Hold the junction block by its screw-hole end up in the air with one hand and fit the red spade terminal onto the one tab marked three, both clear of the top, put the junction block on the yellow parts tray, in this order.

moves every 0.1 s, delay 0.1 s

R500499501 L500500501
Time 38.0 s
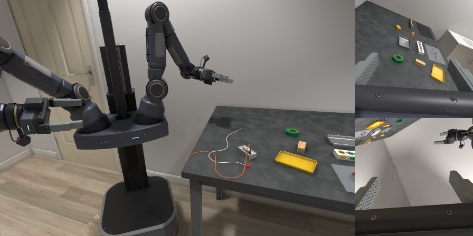C522 R429544380590514542462476589110e348497417 L564549486585516450457466416110e480472499

L499502496501500502500
L497506488504501505500
L496511477507502508500
L495515468509502512500
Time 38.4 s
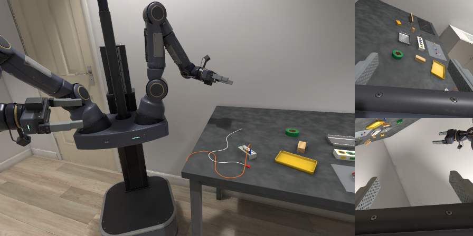C522 R430543380590514542462476589110e348497417 L563552481583524450458468415110e475471500

L494518463511503515500
L493518462511503515460
L492519461512503515460
L492520463511503515460
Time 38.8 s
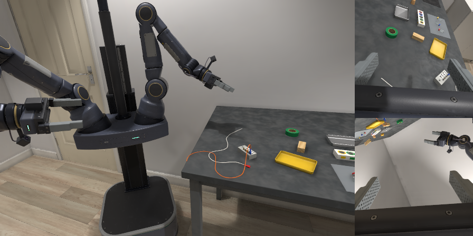C522 R430543380590514542462476589110e348497417 L560560464573549453461474412110e468472502

L492519463511503515500
L492519463511503515500
L492519462512503515460
L492518462512503515460
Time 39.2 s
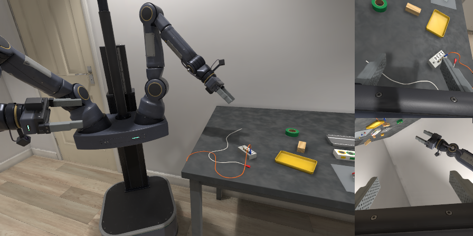C522 R429543380590514542462476589110e348497417 L557568448559571460462481409072e477472503

L491518462511503516460
L491518463511503515460
L491518463511503515470
L492517463511503515500
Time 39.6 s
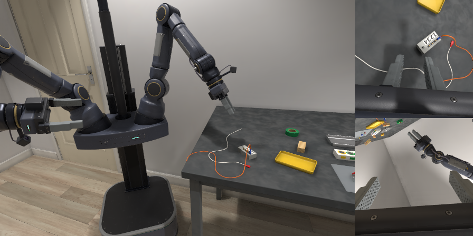C522 R430543380590514542462476589110e348497417 L553577430537589474462489408016e498475501

L491516463511503515500
L491516464511503515500
L491517464511503515500
L492519463512503515500
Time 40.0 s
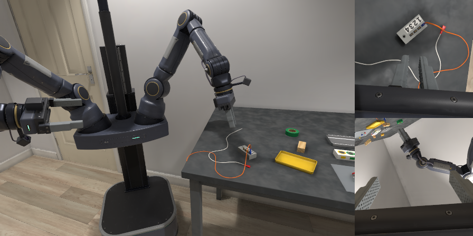C522 R430543380590514542462476589110e348497417 L550583416518597486460494409016e521487490

L494525465511503513500
L498535469509502512500
L503539478506502508500
L506536487502501504500
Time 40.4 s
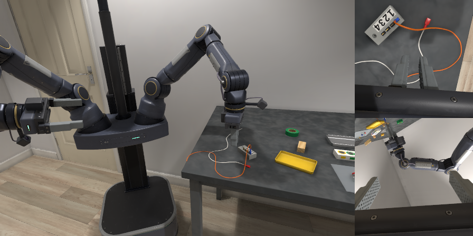C522 R430544380590514542462476589110e348497417 L549597403501600500457500410016e536504473

L506526494500500501500
L505519498
L502509499
L501503500
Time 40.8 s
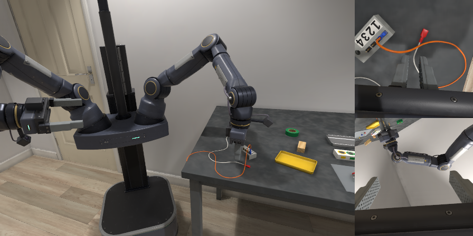C522 R430543380590514542462476589110e348497417 L551606401499600500457500410016e539510469

L500499501
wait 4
L499498501
hold
hold
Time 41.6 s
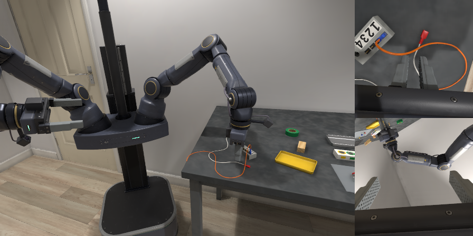C522 R430543380590514542462476589110e348497417 L551605401500600500457500410016e539510470

hold
L499501501500501500500
L499503501500503500500
L499505501500505500500
L498505501500505500500
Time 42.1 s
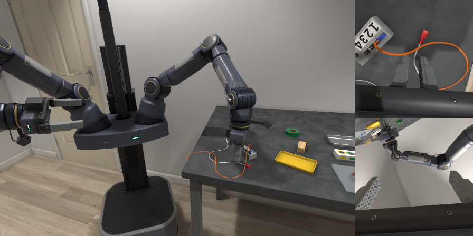C522 R430543380590514542462476589110e348497417 L551607401500600500454500411016e539511469

L498505501500504500500
L498505500
L499505500500501500500
L499505500
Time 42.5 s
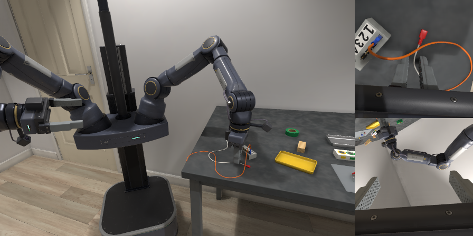C522 R430543380590514542462476589110e348497417 L550609401500600500450500413016e540512469

L500504501
L500502501
L499499501
hold
L500499501
hold
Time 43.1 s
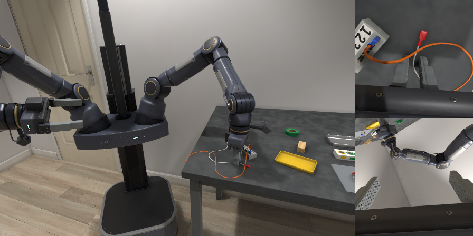C522 R430543380590514542462476589110e348497417 L551610401500600500450500413016e540513468

hold
hold
L499499501500500500484
hold
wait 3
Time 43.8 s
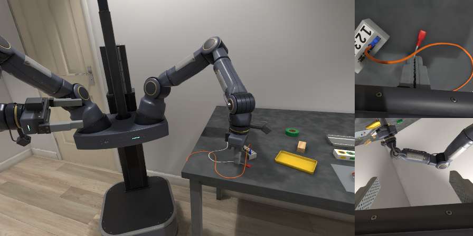C522 R430543380590514542462476589110e348497417 L550610401499600500450500413000e540513468

hold
L495498503
L490497506
L484495510
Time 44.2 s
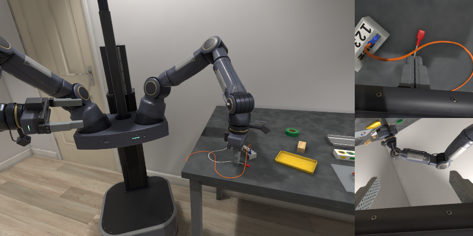C522 R430543380590514542462476589110e348497417 L549610402500600500450500413000e540512469

L481492512
L481482511
L482471510
L486459507498501500500
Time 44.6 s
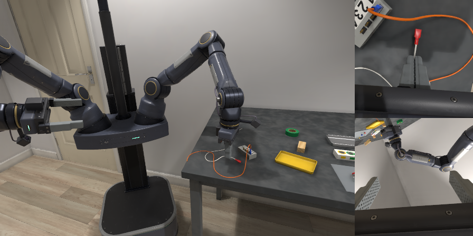C522 R430543380590514542462476589110e348497417 L541603406500600500450500413000e536504474

L490454505496502501500
L492463503492505502500
L491478502488508504500
L490488502485510505500
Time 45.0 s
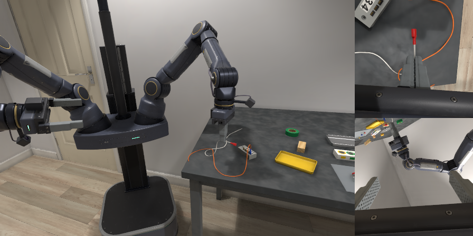C522 R430543380590514542462476589110e348497417 L537588408497599489444489418000e530495484

R501500501 L490492502485510505500
R507502503503498499500 L490494502485510504500e501499526
R515506505506495499460 L490495501485509504500e506505528
R525510507510492498460 L491494502485509505500e509510529
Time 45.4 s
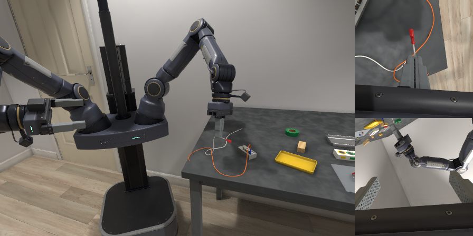C522 R433545381588511545459472587110e349499414 L533586408488594469435469431000e530494495

R532512509513491497460 L490494502485510505500e512515531
R535514509515490497500 L490493502484510504500e516521533
R536513509515490497500 L490493502485509504500e519528534
R539514510515489497460 L490493503485509505500e520535534
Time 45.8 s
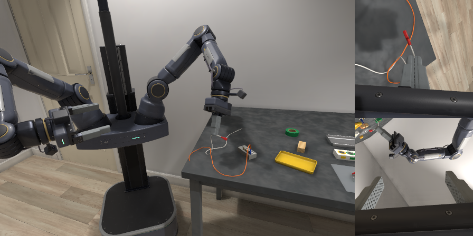C522 R447550384581497559446458573083e359510402 L529583409476584452429451450000e536502508

R541516510515490497460 L490493503485509505500e521542533
R543518510514490497460 L489492503485510504500e521548532
R546518510513491497460 L489492503484510504500e519553530
R547519510511492497460 L489493504484509505500e515557526
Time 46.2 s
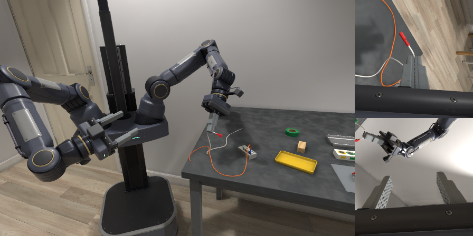C522 R466558388571480568434447553056e375527393 L525580410464570439427438472000e544521522

R547519509510494498464 L489492504485509505500e513561522
R547520509508495499500 L489491504485510504500e509557517
R546520509505497499500 L489491504485510504500
R546520509503498499500 L489492504485509504500
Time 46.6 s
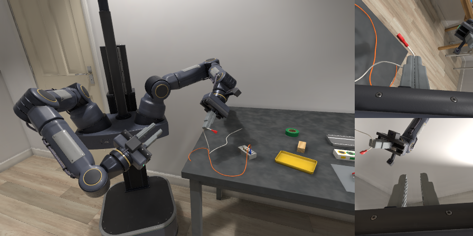C522 R486567391564471571429443541020e395544391 L521577411451553431429430497000e548544530

R548518510502499499500 L488492505485509504500
R548513515502500499500 L490493504487508504500
R545508520502500500500 L492494504490507503500e499536499
R537501522 L494495503493505502500e499531496
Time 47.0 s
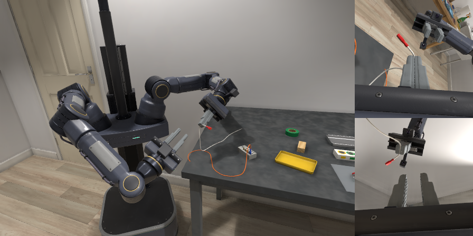C522 R506573397562468571427442537020e413558397 L517574413440537429434427518000e547561532

R528495521 L495497502495503502500e498525498
R517493516 Le499513498
R510495512
R504497506
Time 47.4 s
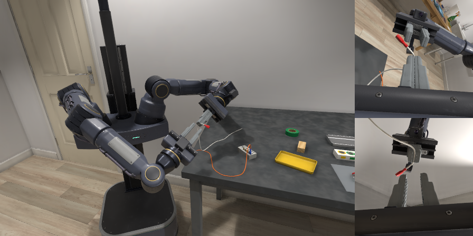C522 R515572404563468571428442537020e418557400 L516574413437532429436427523000e547568532

hold
hold
hold
hold
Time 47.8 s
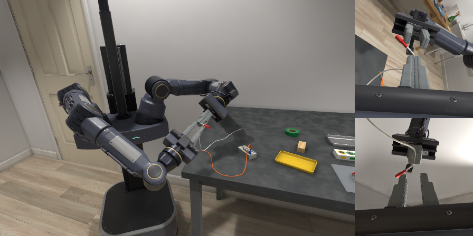C522 R516571404563468571428442538020e418557400 L516574413437532429436427523000e547567532

hold
R498498501
hold
R498498501
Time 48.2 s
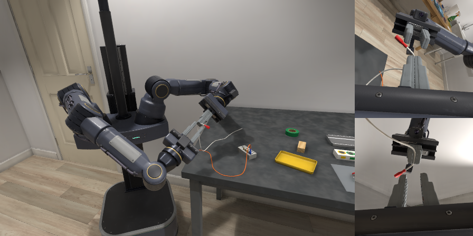C522 R516571404563468571428442538020e418557400 L516574413437532429436427523000e547567532

hold
hold
hold
hold
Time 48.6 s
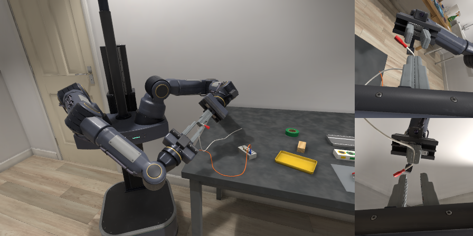C522 R515571404563468571428442538020e418556400 L516574413437532429436427523000e547567532

hold
hold
hold
hold
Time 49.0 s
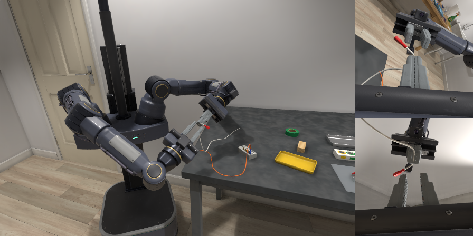C522 R515571404563468571428442538020e418556400 L516574413437532429436427523000e547567532

hold
hold
hold
hold
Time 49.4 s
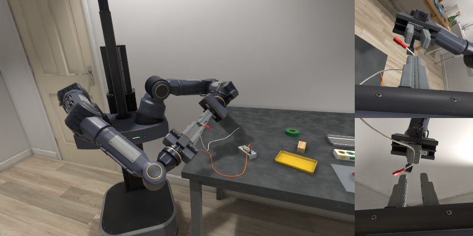C522 R515571404563468571428442538020e418557400 L516574413437532429436427523000e547567532

R500496501502503498500 L500499502500503499500
R502492500504507497500 L501499504500506499500
R504489498506511497500 L502499505500509500500
R505488497508513497500 L502499506500511500500
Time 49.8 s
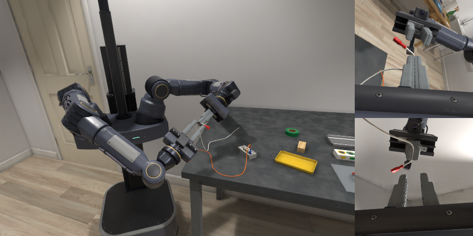C522 R517568404568462563429442541020e415554398 L517574414432533434437427528000e548568529

R506487496509514496500 L502499507500513500500
R506488496509515497500 L503499508500513500500
R505488496510515498500 L503499507500513500500
R504488495510514499500 L502499507500512500500
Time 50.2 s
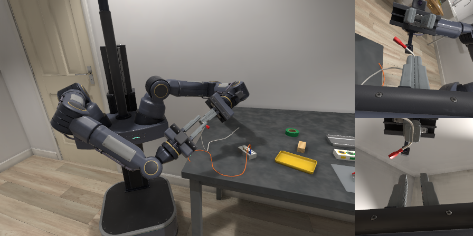C522 R520563402577452542436439547020e408553395 L519574417421533448444427539000e550570523

R504489495511514501500 L503499508500513500500
R504490495512513503500 L503499508500513500500
R503492495513512505500 L503499507500511500500
R502494496513511507500 L502499506500509500500
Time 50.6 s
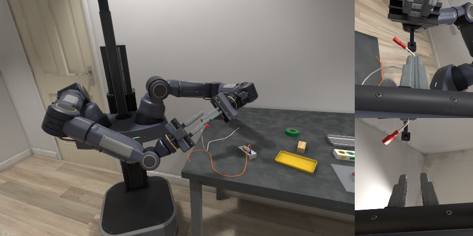C522 R522560400585450517448429547020e402554393 L521574420413532462452427548000e552570516

R502495496512510509500 L501499505500508499500
R502497497512508510500e489491497 L500499503500506499500
R501498497512506511500 L500500502500503500500
R500499498511505512500
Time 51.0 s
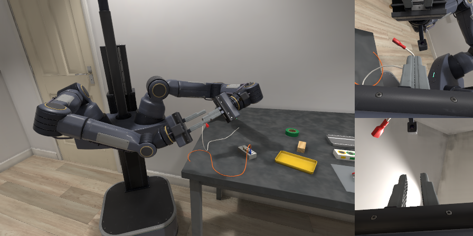C522 R523559398592461498465415538020e397551391 L522574421410533470456427552000e553569513

R500500499511504514500 L499499501
R500501500510503515500
R499502501510501515500
R499503502509500515500
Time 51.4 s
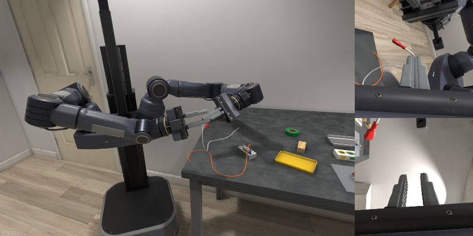C522 R523560397598483490485404525020e394541391 L522574421410533470456427552000e553569513

R498503503509499515500
R498503504509498516500
R497504504508497516500
R497504505508495516500
